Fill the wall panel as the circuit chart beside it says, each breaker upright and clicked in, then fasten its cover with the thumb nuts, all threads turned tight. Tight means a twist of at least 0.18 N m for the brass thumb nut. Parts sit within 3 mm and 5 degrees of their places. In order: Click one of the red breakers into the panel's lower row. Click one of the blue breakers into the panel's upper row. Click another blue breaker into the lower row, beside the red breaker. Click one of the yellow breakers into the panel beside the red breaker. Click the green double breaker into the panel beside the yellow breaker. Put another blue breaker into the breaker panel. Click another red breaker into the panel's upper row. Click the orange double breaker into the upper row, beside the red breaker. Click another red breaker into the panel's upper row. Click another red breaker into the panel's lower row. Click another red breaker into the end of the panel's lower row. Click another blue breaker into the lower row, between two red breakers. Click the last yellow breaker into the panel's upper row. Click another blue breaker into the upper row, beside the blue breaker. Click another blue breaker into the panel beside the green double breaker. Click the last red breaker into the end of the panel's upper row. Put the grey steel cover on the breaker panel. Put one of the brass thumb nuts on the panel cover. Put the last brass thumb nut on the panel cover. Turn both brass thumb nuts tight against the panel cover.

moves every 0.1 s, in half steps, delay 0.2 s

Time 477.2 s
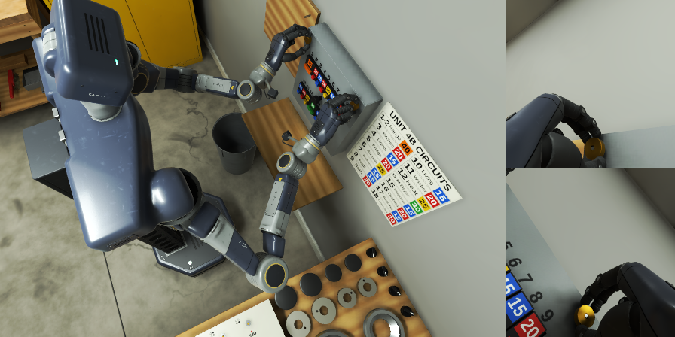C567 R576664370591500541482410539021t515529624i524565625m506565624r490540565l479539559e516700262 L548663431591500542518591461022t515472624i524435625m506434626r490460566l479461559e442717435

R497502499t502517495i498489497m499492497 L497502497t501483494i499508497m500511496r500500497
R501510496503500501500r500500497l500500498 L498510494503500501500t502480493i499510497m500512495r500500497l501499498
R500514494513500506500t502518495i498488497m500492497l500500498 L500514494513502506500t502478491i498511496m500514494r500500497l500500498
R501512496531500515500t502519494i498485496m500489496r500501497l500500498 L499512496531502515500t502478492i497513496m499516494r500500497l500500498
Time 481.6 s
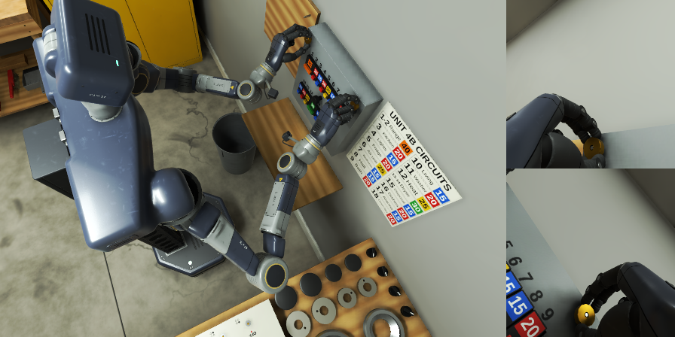C567 R576664370591500541482410539020t516530624i524566625m506565625r490540564l479539558e516700262 L548663431591500542517591462018t515469623i524438625m506434624r490460563l479461557e442717435

R497508497503500501500r500500497 L499510496503500501500r500500497l500499498
R499512496513500506500t501517494i499489497m500490496r500500497l501501498 L500514494513500506500t502483495m500509497r500500497l500500498
R497512499531500515500t501519494i498486496m500488495r500500497l500500498 L499512496531502515500t502482494i498512496m500512496l500500498
R497510499541498520500t501519493i497484495m500485494l500500498 L499510498541502520500t501481492i497516494m500515494r500499498l500499498
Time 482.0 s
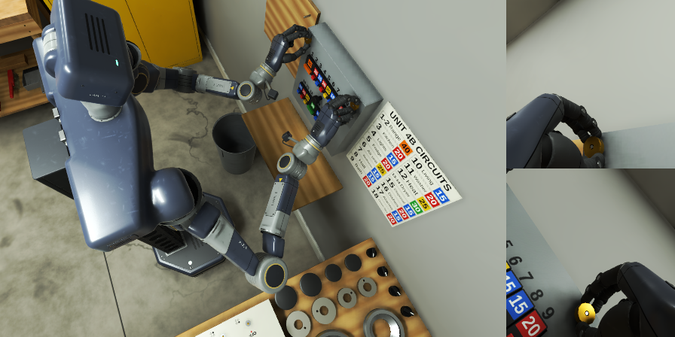C567 R576664369591500541483409537019t516533623i524568625m506566625r490540561l479540555e515700262 L548664430591500542517592464018t515467623i524436625m506432625r490460560l479460554e442717435

R498508501543500521500t502520493i497483495r500501497l500500498 L499508498541500522500t500481492i497518494m500516494l500499498e468482535
R498508501541500522500t503519493l500501498 L499508498541500522500r500499499
R497508499541500522500 L499508498541502522500t498482493m500515494r500499499l500499499
R498508501541500520500m500484493r499501499 L499508498541502522500t497482493
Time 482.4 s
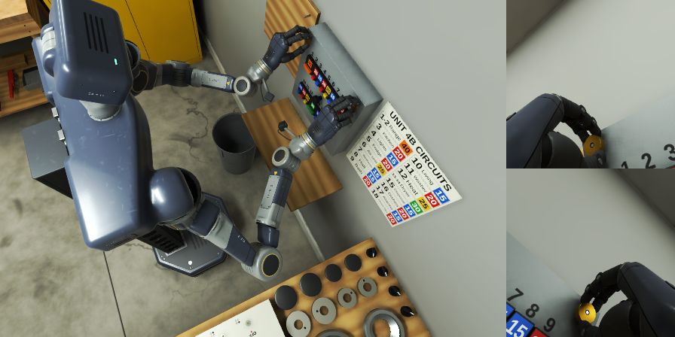C567 R576665370591499542496400508018t514534623i525568625m506566625r490540558l479540552e513708270 L548664431591499542505600492017t518466623i525434626m506433625r490459558l478459552e436715440

R498506501540500518500e498522543 L499508498541502522500
R498506501538500518500 L499508498539500520500t496482493r499499499
R496506501539500520500t504519493i496482494r500502499l500501499 L497508499539500520500
R496506501529500517500 L498508501531502517500
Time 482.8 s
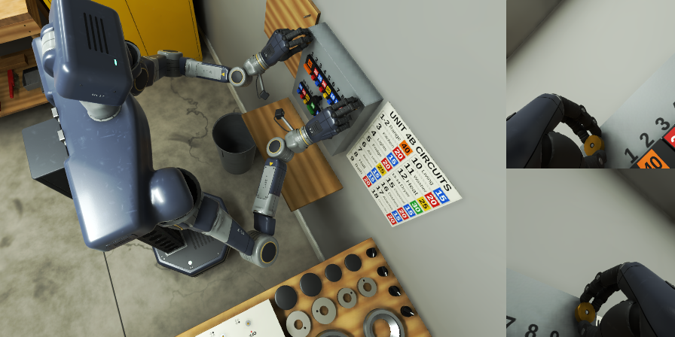C567 R576665370591499542509403478018t514534623i526568626m507566625r490541557l479541551e512714279 L548664431591499542491597522017t519465623i525434626m505433625r490459557l478458551e430710448

R498508501513500508500
Lt494482492r500499500
L499508498
Rt506519493
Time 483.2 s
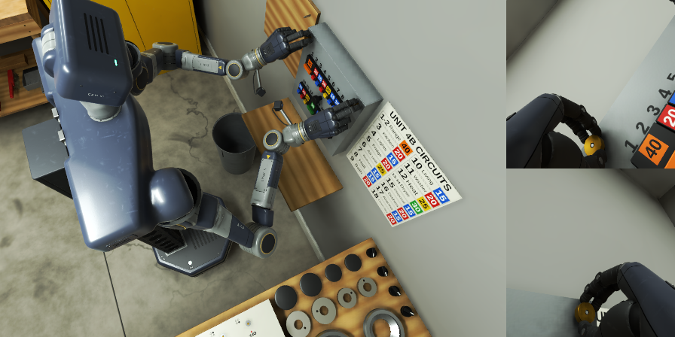C567 R576665370591499542516409462018t514534623i526568625m507566625r490543556l478542551e511717286 L548664431591499542484591538017t520465623i525434626m505433625r490458556l478458551e427705452

R497502499t503510497i497491498m499492497 L499502498t496491497i498510497m501507497
R497494499498500501500t499500500i500499500m500499500 L499494496499500503500t500500501i499500500m500501500r500501500
R497490499489500498500t500499500i500502500m500502500 L497490497490500497500t500501500i500498500m500498500e509502497
R497490497475500490500t500498500i501504500m501503500 L497492497477500489500t500501499i500496500m500497500e516514484
R497494497462500482500t501498499i500505500m501505500 L497494499460500482500t500502499i500495500m500495500e525530468
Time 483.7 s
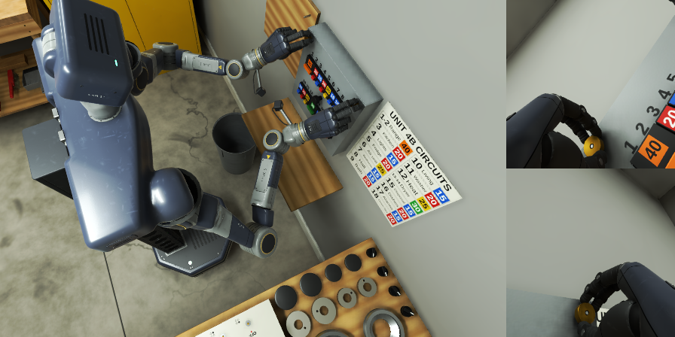C567 R576665370591500542517409463019t514533623i525568626m506566625r490543556l478542551e511717286 L548664431591500541483591537018t519467624i525435626m505434625r490457556l478458551e427705452

R497496497449500475500t501494500i500505500m500506500r500499502l500499501e511468441 L497496497447498476500t498506500i500493500m500494500r500501502l500501501
R499498496440500472500t502493500i499502500m499503500r500497503l501498505 L498498494441498472500t496508501i499496500m501497501r500502503l501502505
R501500496437500471500t501493501i498500500r500498506l500498504 L500498494439500470500t495508501r500501506l500501503
R499500498452500478500r500499504l501498504 L499500498452500478500t497504500m501501500l501502504
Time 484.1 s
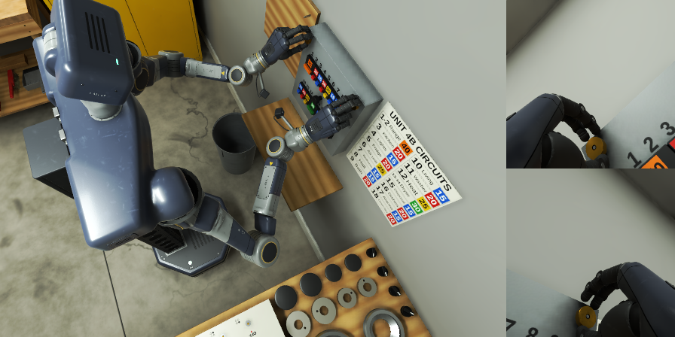C567 R576664370591500541504401490030t514527624i526572626m507571625r490543556l478542551e512713277 L548663431591501542495599509028t519472624i525429626m505429625r490458557l478458551e432711446

R497500499478500491500t500499500l500499504 L498502501478498491500r500500503l501502503
R496500501495498498500r500500502l501500504 Lr500500502l501502503
Rt500501500r500500502 Lr500500502l500500502
Rr500500502 Lr500500502l500500502
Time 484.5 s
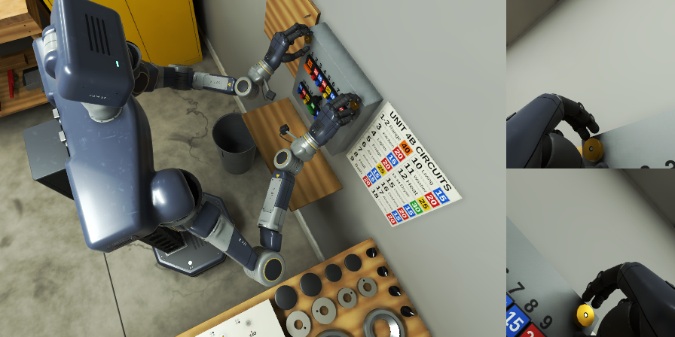C567 R576664369591500541489404524037t515520624i524573626m506572625r490541561l479539556e514705267 L548663430591501542510597476036t515479624i524427626m506428625r490460562l479461556e439717438

Rr500500502l500500501 Lr500500502
Rr500500502 Lr500500502
Rt500504500i500495500m500496500r500500502 Lt500497500i500505499m500504500
Rt500505500i500494500m500495500 Lt500490500i500506499m500505500l500499501
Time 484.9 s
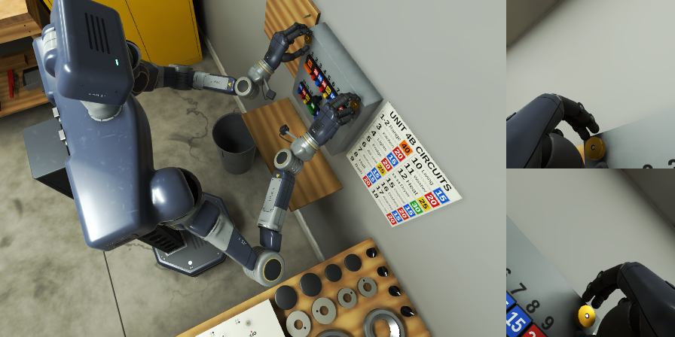C567 R576664370591500542489404524036t515521624i524573626m506572625r490540564l479540559e514705267 L548663431591501542510597476036t515479624i524427626m506428625r490460565l479462559e439717437

Ri500494500m500495500r500500501 Li500505500
Rt500504500i500494500m500495500 Lt500497500i500504500m500505500
Rt500504500i500495500m500495500 Lt500503500i500503500m500505500
Rt500504500i500499500m500496500 Li500504500m501500500
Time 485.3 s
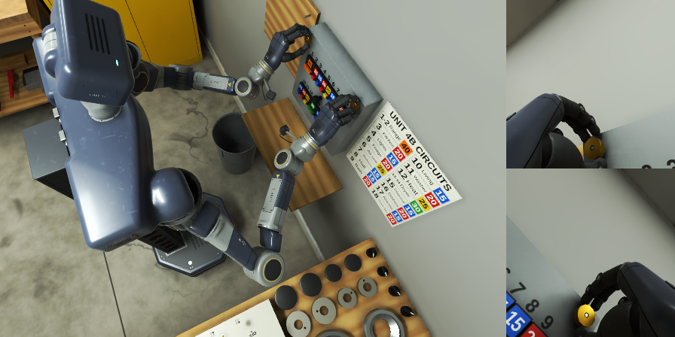C567 R576664370591500542489404524027t515526624i524567626m506568625r490540566l479539559e514705267 L548663431591501542510597476025t515472624i524432625m506433625r490460566l479461560e439716437

Rt500503499i499496499m500498499 Lt500492498i499502499m500503498r500500499l500500499
Rt501514496i498491497m500494497r500500498l500500498 Lt501486497i499504499m500505498r500500497l501500497
Rt502519494i498487496m500491496r500500497 Lt501483496i499505498m499507497
Rl501500497 Lt502483496i499508498m499508497r500500497
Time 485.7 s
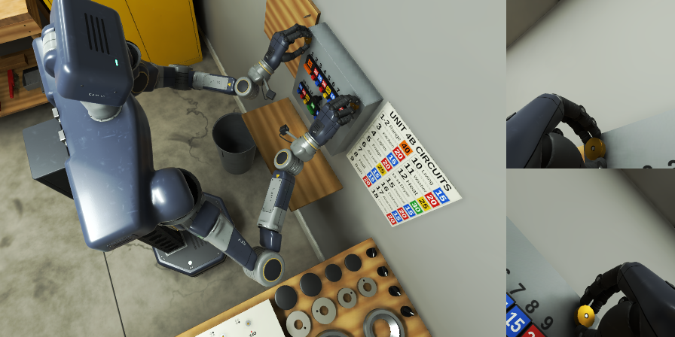C567 R576664370591500542489404524021t515528624i524566626m506564625r490540566l479539559e514705267 L548663431591500542510597476022t515472624i524435625m507434625r490460566l478461559e439716438

Rr500500497 L497500499t502483495i499509498m499509497r500500497l501500497
R497506499r500500497l501501498 L499506496502500499500t502483495m500510497
R499514496505500502500l501501498 L498512494505502502500t502482494i499510497r500500497
R499514498520500510500t502520493i498485495m499490496r500500497l500500498 L499512496518502511500t502482494i498512496m500511495r500500497l500500498e485490518
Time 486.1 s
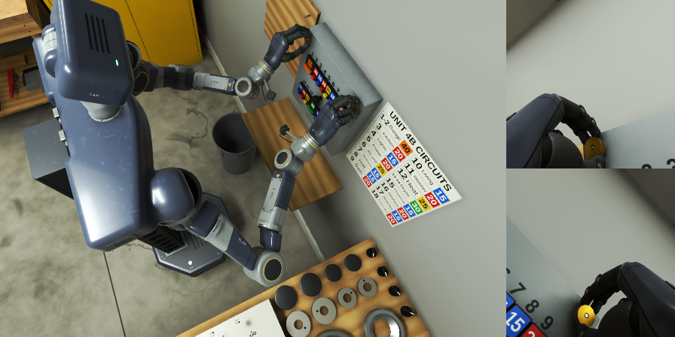C567 R576664370591500542489403524019t515530624i524565626m507563625r490540562l479539556e514705267 L548663431591500542511597477020t515470624i524435625m506435625r490460562l479461556e439717437

R498512501534500518500t502520493i497482494m499486494l500500498 L499510498534500518500t502481493i498515495m500514494l500500498
R498510501541500520500t504521492i497480493m499483493r500501497l500500498e494532542 L501508497541500520500t501480492i497518494m500516492r500499497l500500498
R497510499541500522500l500501498 L499508498541502522500t500480492m500517493l500499498
R499510498541500522500t507520492r500501498l500501498 L501508496541502522500m500516493
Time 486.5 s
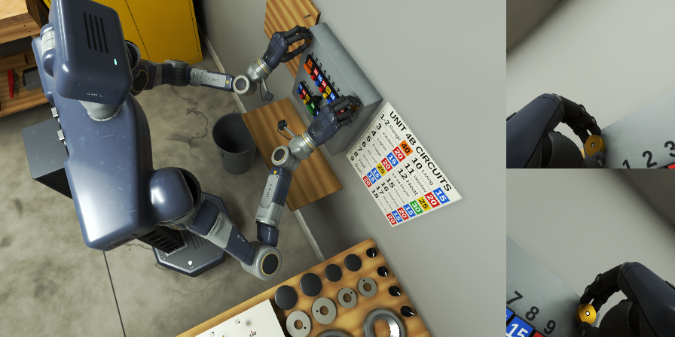C567 R576665370591499542496400506018t512533623i524566626m506566626r490540559l479540554e513709271 L548664431591500542503600494018t518466623i525433626m506433626r490460559l479461553e435715441

R499510498541500522500t508520493r499501498 L501508496543502521500t496481493r499499499
R498510501541500522500t509519493i496482494l500501499 L500508494541502522500t494481493i497519494m500514494l500499499
R498510501537500521500t509517494m499483493r499501499 L500510494537502521500
R497510499524500513500t510516494i496485495m499486494r500502499 L502510493524502513500t492482493r500498499l500499499
